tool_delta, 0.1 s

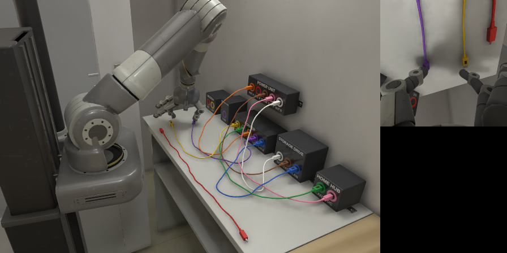R -27 605 1241, -8 94 34, -99 -10 5, 76, tips 0 -50 176, 30 125 157, 0 49 178, -30 125 157. Camera 648, 0 47 88, 100 0 0

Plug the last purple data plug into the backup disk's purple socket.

R501496501500500500501t500500500i500500500m500500500r500500500
